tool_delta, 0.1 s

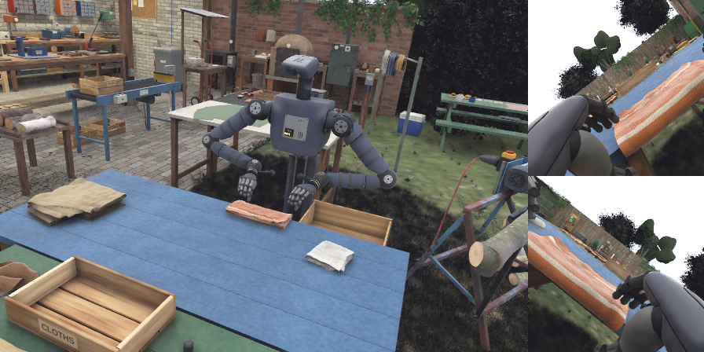R -8 801 1683, -11 75 -66, -12 -67 -74, 65, tips 15 7 125, 21 87 126, 4 87 125, -12 87 122, -27 87 110. L 203 784 1595, -40 75 -53, 46 66 59, 65, tips 15 -7 124, 21 -87 125, 4 -86 125, -12 -88 121, -27 -89 109. Base. Camera 1621, 3 38 93, 100 -9 0

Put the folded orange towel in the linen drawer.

R500500500500500500501t500500500i500500500m500500500l500502499 L515502510500500500499t500500500i500500500m500500500r500500500l500500500
